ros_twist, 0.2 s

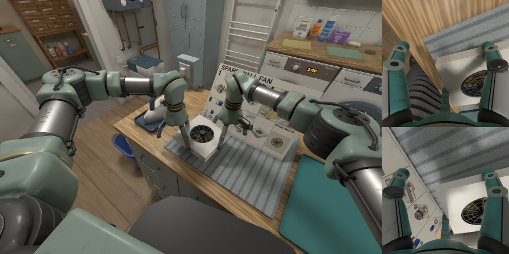R 574 59 75, 0 -1 -100, -41 91 -1, 142, tips 0 -82 147, 71 41 147, -71 41 146. L 488 249 74, 0 -1 -100, 100 -10 0, 142, tips 0 82 147, 71 -41 147, -71 -41 146. Base. Head 22 45. Camera 102 33 569, 65 26 -71, 38 -93 0

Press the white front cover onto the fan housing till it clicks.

right_twist: {linear: {x: 0.005, y: -0.010, z: -0.003}, angular: {x: 0.00, y: 0.00, z: 0.00}}
right_gripper: {position: 0.142}
right_thumb: {thumb_x: 0.000, thumb_y: 0.000, thumb_z: 0.000}
right_index: {index_x: 0.000, index_y: 0.000, index_z: 0.000}
right_middle: {middle_x: 0.000, middle_y: 0.000, middle_z: 0.000}
left_twist: {linear: {x: -0.004, y: 0.010, z: 0.000}, angular: {x: 0.00, y: 0.00, z: 0.00}}
left_gripper: {position: 0.142}
left_thumb: {thumb_x: 0.000, thumb_y: 0.000, thumb_z: 0.000}
left_index: {index_x: 0.000, index_y: 0.000, index_z: 0.000}
left_middle: {middle_x: -0.001, middle_y: 0.005, middle_z: 0.003}
cmd_vel: {linear: {x: 0.000, y: 0.000}, angular: {z: 0.00}}
head: {pan: 0.00, tilt: 0.00}
